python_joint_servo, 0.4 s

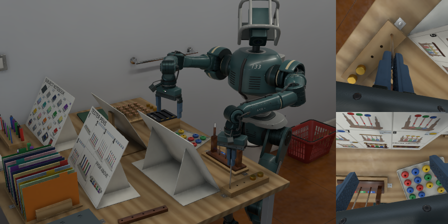R joints 102 10 -89 49 -83 101 -141, 592 -96 267, -1 0 -100, 0 -100 0, 110. L joints 97 29 -106 57 100 -83 -139, 608 253 146, 2 2 -100, 24 -97 -2, 5. Torso joints 398. Base. Camera 1906 1060 994, -69 -61 -38, -66 75 -1
right.servo_j([1.782, 0.183, -1.550, 0.847, -1.447, 1.755, -2.463])
right.gripper.move(0.110)
left.servo_j([1.699, 0.509, -1.843, 0.995, 1.752, -1.453, -2.434])
left.gripper.move(0.005)
torso.move(0.398)
base.move(0.000, 0.000, 0.000)

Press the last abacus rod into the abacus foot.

right.servo_j([1.782, 0.184, -1.550, 0.850, -1.447, 1.755, -2.462])
left.servo_j([1.749, 0.520, -1.819, 1.031, 1.759, -1.510, -2.410])
left.gripper.move(0.000)
